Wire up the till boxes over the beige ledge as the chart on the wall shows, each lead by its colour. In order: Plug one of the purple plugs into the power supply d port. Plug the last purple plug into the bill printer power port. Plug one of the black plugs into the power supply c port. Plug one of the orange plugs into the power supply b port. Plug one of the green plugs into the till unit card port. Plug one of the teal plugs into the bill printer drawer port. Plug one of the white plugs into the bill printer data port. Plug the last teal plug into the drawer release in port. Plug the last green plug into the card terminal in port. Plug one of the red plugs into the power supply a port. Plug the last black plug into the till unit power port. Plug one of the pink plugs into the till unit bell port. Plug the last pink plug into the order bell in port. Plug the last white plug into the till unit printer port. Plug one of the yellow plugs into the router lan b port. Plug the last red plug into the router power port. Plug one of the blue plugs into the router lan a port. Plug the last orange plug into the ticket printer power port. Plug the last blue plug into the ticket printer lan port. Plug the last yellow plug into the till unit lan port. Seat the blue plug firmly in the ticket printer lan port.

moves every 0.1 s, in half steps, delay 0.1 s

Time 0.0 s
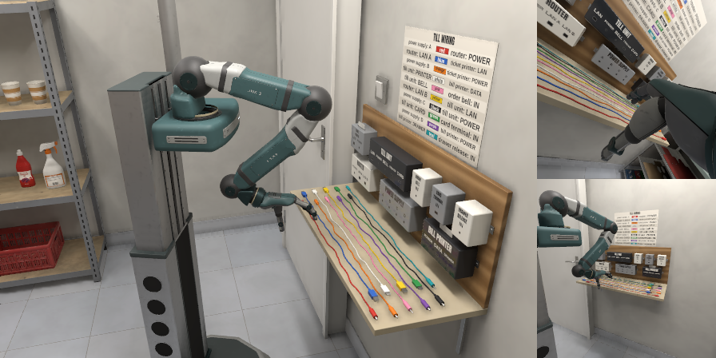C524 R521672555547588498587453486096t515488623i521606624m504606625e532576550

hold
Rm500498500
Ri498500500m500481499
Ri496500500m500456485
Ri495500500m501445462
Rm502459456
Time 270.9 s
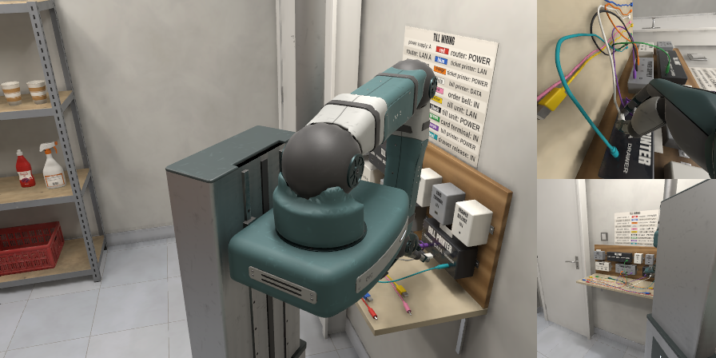C524 R602669501572568514489491599003t514534624i516559626m507545562e571545466

R505502502t502514496
R502500499498500501500
hold
R500500500
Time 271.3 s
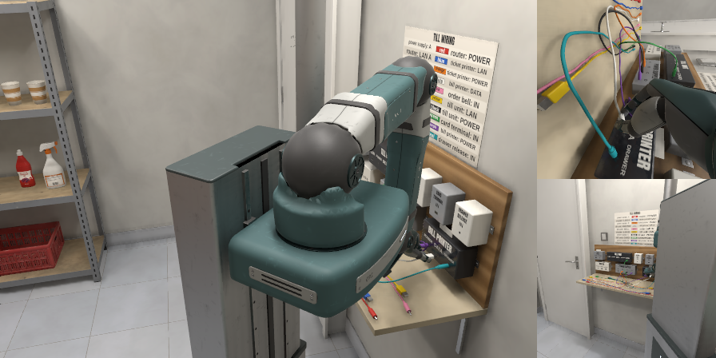C524 R603670501573568512487497599003t515534624i516559625m507545562e571544466

hold
hold
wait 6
R502500499
R504500500
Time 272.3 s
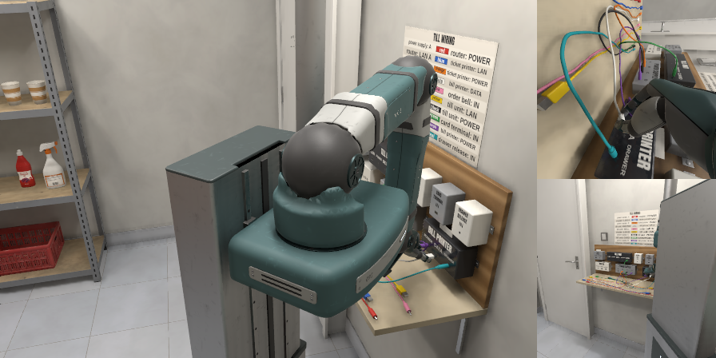C524 R603670501573568512487497599004t515534624i516559625m507545562e571544466

R505500502
R505500502500500500500
R505500502
R504500500
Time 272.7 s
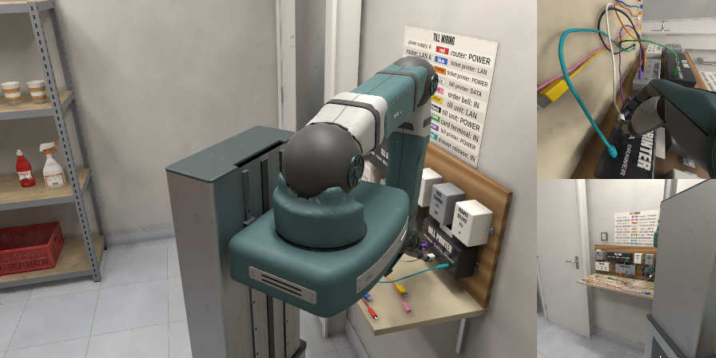C524 R604670501573568511487497599004t515534625i516559625m507545562e571544466

R504500500504500498500
R505500502505502498500t502517494i502484494
R507502501507502497500t502520493i503481493
R507502501507502497500t502523492i503479492
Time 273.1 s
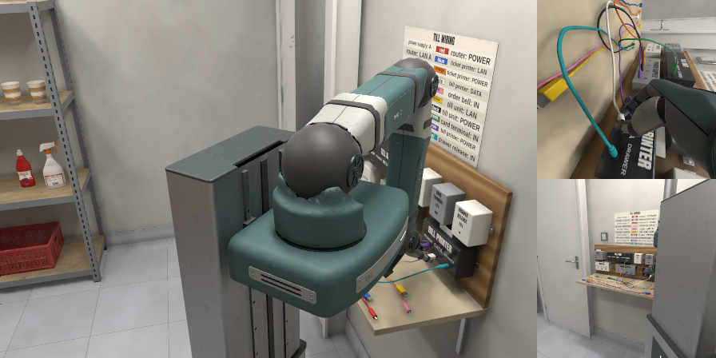C524 R604670502573567512488496599003t515534625i516559625m507545562e571545466

Rt502525490i504476490
Rt503528488i505474488
Rt503528488i505472487
hold
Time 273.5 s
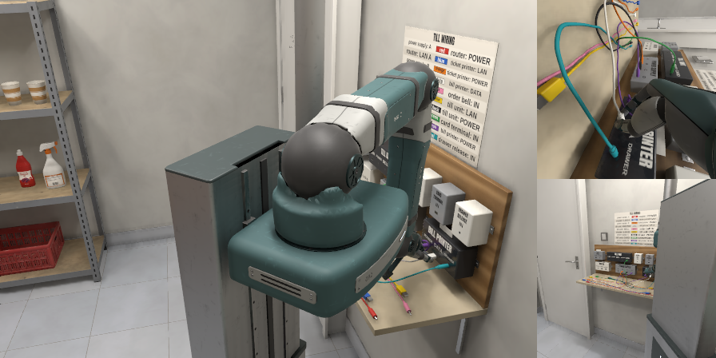C524 R605670502574566514488493599002t516535624i517559626m507545562e572547466

hold
R504500500t504532484i505468483m500500501
R506498499t504537481i506464479
R509498500t505537480i507463478
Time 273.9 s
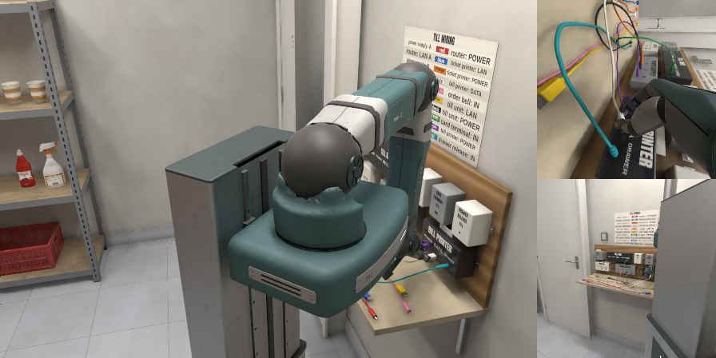C524 R605670502574566513489493599002t516535624i517559626m507545563e572546466

R512498501t505537480
R513500501
R514500502502502499500
R517500503
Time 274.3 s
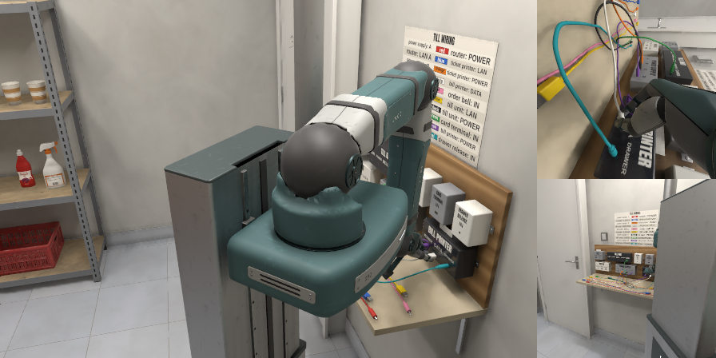C524 R605670502574566513489493599002t516536624i516560625m507545563e572546465

R517500503
R517500503
hold
hold
R517498499
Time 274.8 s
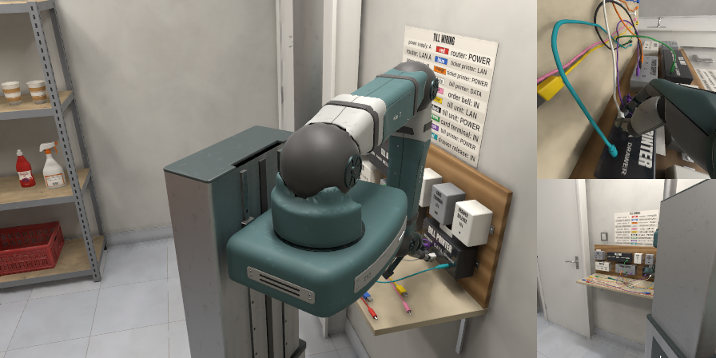C524 R606670502574566513489493599001t517536624i516560625m507545563e572546465

R519498498
R522500499501502497500
R524500500
R524500500500504500500
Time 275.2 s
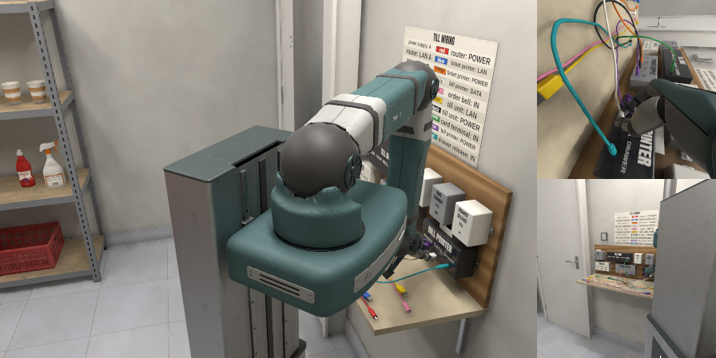C524 R606670502575565513489493599001t517537624i516561626m507545563e572546465

R526500499
R522502499
R520502500
hold
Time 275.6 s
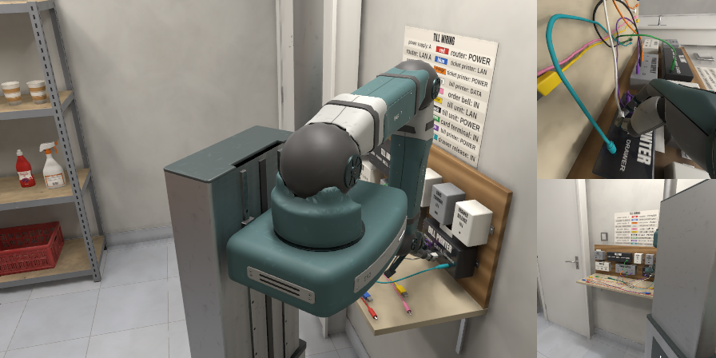C524 R607669502575566512490493599001t517537623i516561626m507545563e573546465

hold
R508502499502500499500
R497500499500498500500
R497500497
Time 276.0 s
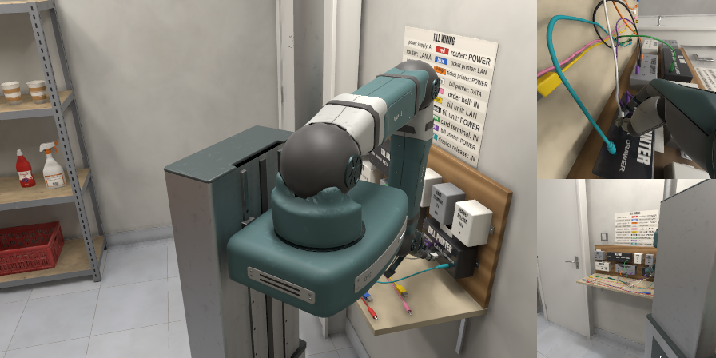C524 R607669502575565513489493599001t516537623i516561626m507545563e572546465

hold
R499500498
hold
Rt504535482
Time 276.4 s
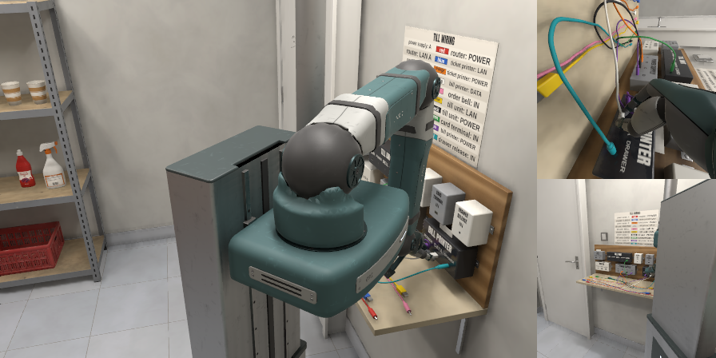C524 R606670502574566513489493599001t515537623i515560626m507545563e572546465

Rt503526489i506470486m500500502
Rt501507497i502489496m500499503
Rt500493500i500504499m499499509
R500500496t500492501i500506500m500499506
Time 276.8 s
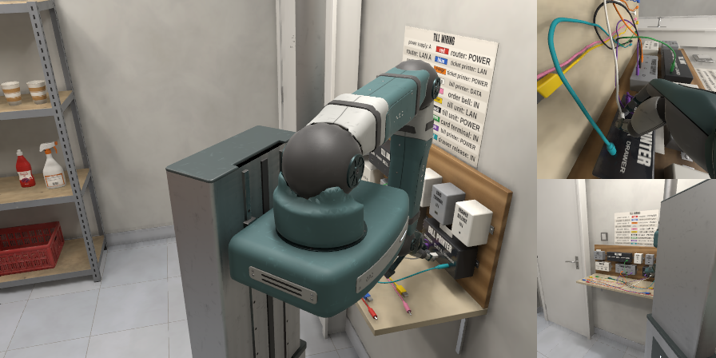C524 R606670502574566513489493599003t515535624i516561626m507544565e572546465

Rt500492501i499506500m500500503
Rt500496500i499505500m500500502
Rt500499500
Rm500500502
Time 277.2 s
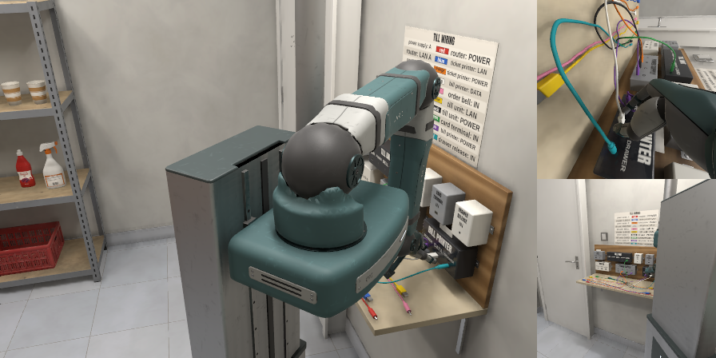C524 R606670501574566513489493599013t515527624i515567625m506544572e572546465

Rm500500502
R497496499
R485486496500498500500i500500501m500500502
R467474490500496500500
R452456486502496504500i500499501
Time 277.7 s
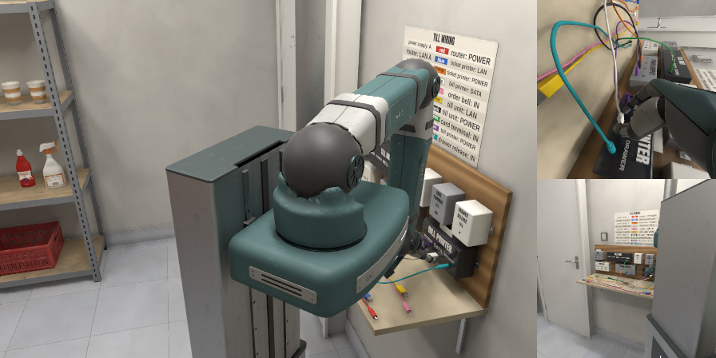C524 R604668501574566513488493599013t515527624i515568626m507544574e571543466

R443446486504498509500i500498500
R453452492505504517500
R467464499507510525500
R476474506507514530500
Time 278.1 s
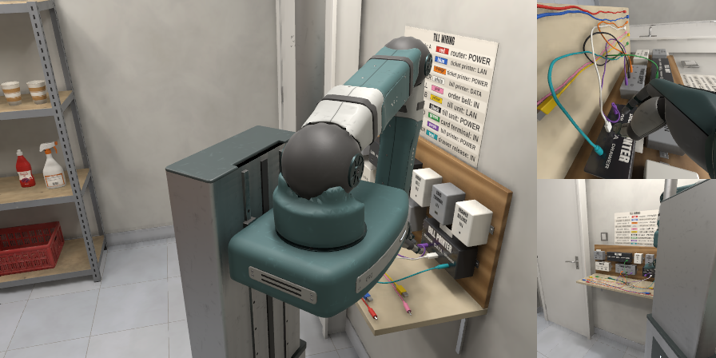C524 R594659499569570516488490599013t515527624i515566626m507544575e567534466

R482478508507516532500
R484480507509518531500
R484482507509518529500
R484484507507518530500
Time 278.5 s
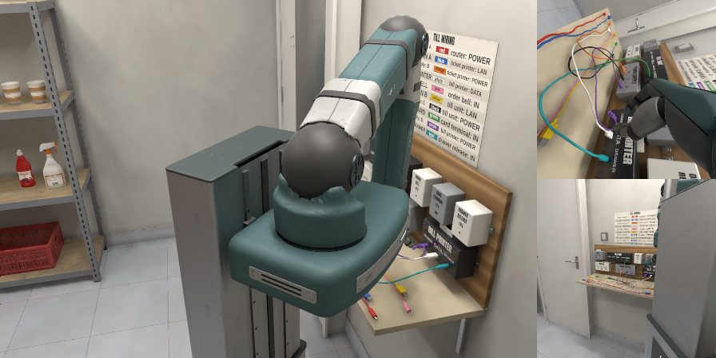C524 R589654500553584513503483598013t515527624i515566626m507544575e564525464

R484484507507520530500
R485484506506520528500
R485484506506520528500
R484484509506520528500
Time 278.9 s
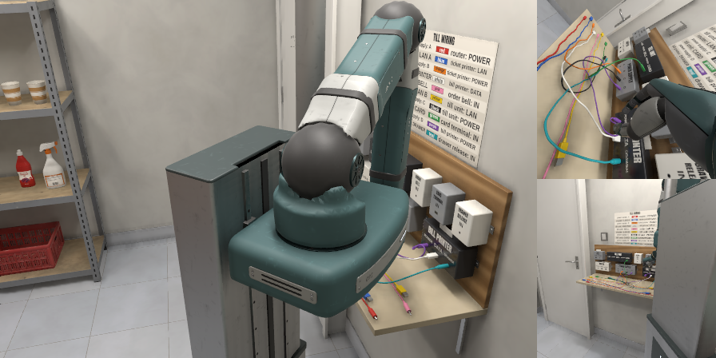C524 R585651501536593511521481596013t515527624i515566626m507544575e561518462

R484486509506520528500
R485486506504522529500
R485484506503522527500
R485484506505522526500
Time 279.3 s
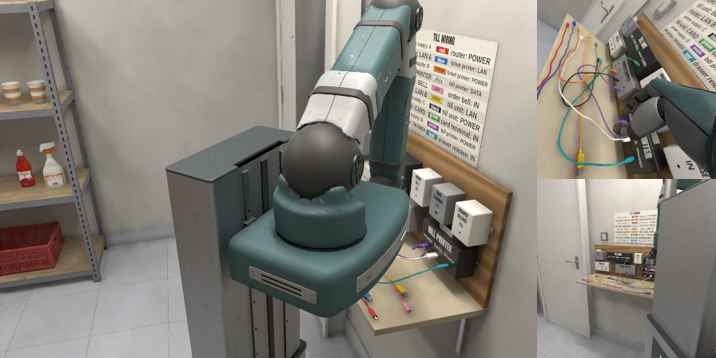C524 R581648503517598510540484590013t515527624i515566626m507544575e559513461

R484486507505524526500
R484488507503524527500
R485486506502524525500
R485486506502524525500
